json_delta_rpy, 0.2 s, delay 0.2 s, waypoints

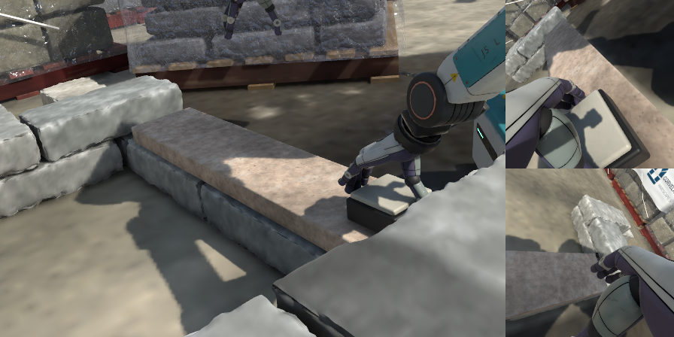R 589 -207 373, 0 0 -100, 100 0 0, 93, tips 15 -10 122, 21 103 119, 4 105 123, -13 105 119, -28 101 98. L 321 224 177, 0 0 -100, -70 72 0, 93, tips 16 22 116, 21 -114 112, 4 -113 119, -12 -115 114, -29 -111 91. Camera 370 986 607, 19 -88 -42, -98 -15 -13

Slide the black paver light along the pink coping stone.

{"right": {"position": {"x": 0.5, "y": 0.2, "z": 0.1}, "rotation": {"roll": 0.0, "pitch": -0.1, "yaw": 0.0}}, "left": {"position": {"x": -0.2, "y": -0.1, "z": 0.6}, "rotation": {"roll": 0.0, "pitch": -0.1, "yaw": 0.0}, "thumb": {"thumb_x": -1.3, "thumb_y": 2.4, "thumb_z": -1.2}, "index": {"index_x": 0.0, "index_y": -2.4, "index_z": -1.8}, "middle": {"middle_x": 0.0, "middle_y": -4.9, "middle_z": -3.7}, "ring": {"ring_x": 0.0, "ring_y": -3.2, "ring_z": -2.8}, "little": {"little_x": -0.1, "little_y": -2.8, "little_z": -3.2}}}
